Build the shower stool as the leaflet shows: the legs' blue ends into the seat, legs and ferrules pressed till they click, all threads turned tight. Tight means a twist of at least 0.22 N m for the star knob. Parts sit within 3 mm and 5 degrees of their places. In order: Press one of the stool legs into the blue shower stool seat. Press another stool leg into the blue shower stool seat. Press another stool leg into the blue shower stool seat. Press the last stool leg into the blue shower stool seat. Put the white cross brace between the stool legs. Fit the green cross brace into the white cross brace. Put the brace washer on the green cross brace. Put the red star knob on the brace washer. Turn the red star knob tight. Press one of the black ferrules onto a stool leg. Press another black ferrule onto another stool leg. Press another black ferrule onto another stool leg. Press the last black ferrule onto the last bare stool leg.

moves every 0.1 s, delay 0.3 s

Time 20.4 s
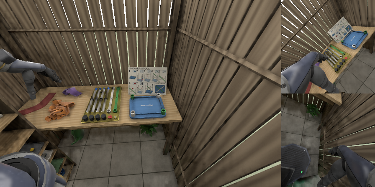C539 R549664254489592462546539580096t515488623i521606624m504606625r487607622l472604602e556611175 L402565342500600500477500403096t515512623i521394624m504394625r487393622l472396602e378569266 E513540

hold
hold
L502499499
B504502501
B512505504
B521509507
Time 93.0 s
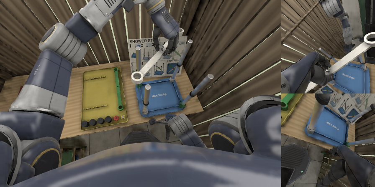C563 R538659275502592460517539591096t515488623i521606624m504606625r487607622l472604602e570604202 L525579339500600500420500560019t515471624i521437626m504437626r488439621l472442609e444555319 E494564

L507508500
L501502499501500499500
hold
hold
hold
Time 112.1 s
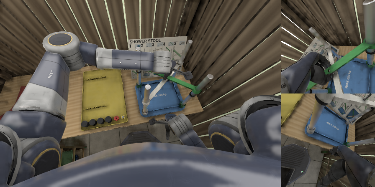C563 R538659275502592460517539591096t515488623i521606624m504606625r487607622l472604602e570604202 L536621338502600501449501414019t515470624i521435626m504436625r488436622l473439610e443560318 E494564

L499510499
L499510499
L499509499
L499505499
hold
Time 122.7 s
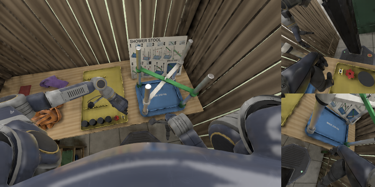C563 R539659275502592460517539591096t515488623i521606624m504606625r487607622l472604602e571605202 L470667302500600500419501559010t518471606i518435608m506457574r490460566l478461560e391588280 E494564

L500522498501501500500
L500511499
L501503499
hold
hold
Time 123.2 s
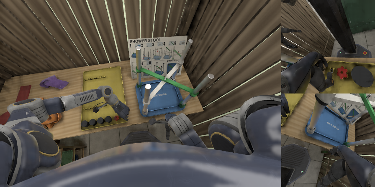C563 R539659275502592460517539591096t515488623i521606624m504606625r487607622l472604602e571604202 L470684299501600500425501567010t518471606i518435608m506457574r490460566l478461560e397597281 E494564

hold
hold
hold
L501499500
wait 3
L500507499
L501513499
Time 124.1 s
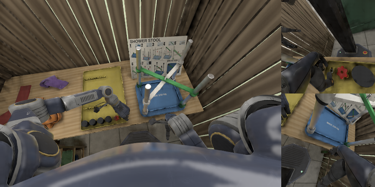C563 R539659275502592460517539591096t515488623i521606624m504606625r487607622l472604602e571604202 L470684299501600500425500566010t518471606i518435608m506457574r490460566l478461560e398597281 E494564

L502513499
L501509499500500501500
hold
L500503499
Li499499502
Lt499501501
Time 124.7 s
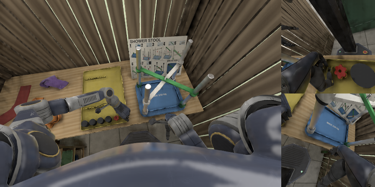C563 R539659275502592460517539591096t515488623i521606624m504606625r487607622l472604602e571604202 L470689299500600500425500566010t518471606i518436607m506457574r490460566l478461560e400600281 E494564

Lt500497501i500502502
Lt500496501i500504502
Li500504501
Lt500497500i500504501
Lt500498500i501504501
Lt500498500
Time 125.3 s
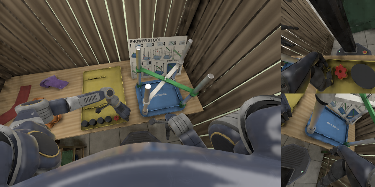C563 R539659275502592460517539591096t515488623i521606624m504606625r487607622l472604602e571604203 L471688299500600500425500566006t518468606i518439607m506457574r490460566l478461560e400600281 E494564

Lt500500501i500499501
Lt500500499i500501500m500500499r500500499l501500499
Lt500498498i500502499m500500497r500500497l501500497
L498503499
Lt500497499i500503500m500500497r500500497l501500497
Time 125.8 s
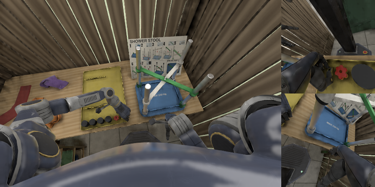C563 R538659275502592460517539591096t515488623i521606624m504606625r487607622l472604602e570604203 L471688299500600500425500566002t518466606i519441607m506457574r490460566l478461560e400600281 E494564

Lm500500497r500500497l501500497
hold
L498502500m500500497r500500497l500500498
L498497500
L498492499m500500497r500499498l500499498
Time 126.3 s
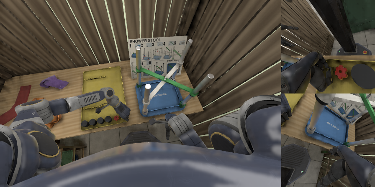C563 R538659275502592460517539591096t515488623i521606624m504606625r487607622l472604602e570604203 L471689299500600500425500566002t518466606i518441607m506457569r490460562l479461555e400600281 E494564

L500487499i501504498r500499498e494492502
L501486500i501504498m500499498l500499499e494491503
L501485501500498500500t500498500i500503499m500499500r500498499l500499500e494492501
L500481503500496500500m500500501r500499501l500499501e493492499
L500472509500492500500m500500502e489488498
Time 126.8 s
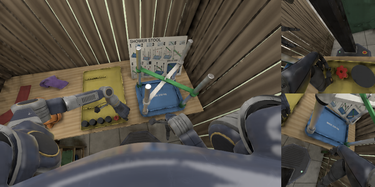C563 R539659275502592460517539591096t515488623i521606624m504606625r487607622l472604602e571604202 L470685299500600500425500566002t518466606i518441608m506457566r490459559l479460553e399598281 E494564

L500462514500487500500l500500501e485484497
L500455518500483500500e484481496
L500453519500482500500e484480495
L500452519500481500500e486480496
L500452519500481500500t501497498i501503498m500500501r500500501e487479497
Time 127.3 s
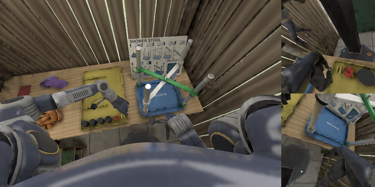C563 R539659275502592460517539591096t515488623i521606624m504606625r487607622l472604602e571604202 L470669304500600500416500554002t517466607i518442608m506456567r490458559l478459554e393592281 E494564

L500452519500482500500i501504498e489479498
L501453519500482500500t501496498m500500499r499500499e491478500
L504455519500481500500l500500499e493478503
L509457518500481499500t500496498m500500498e496476507
L516460517500482499500r500499499e501476513
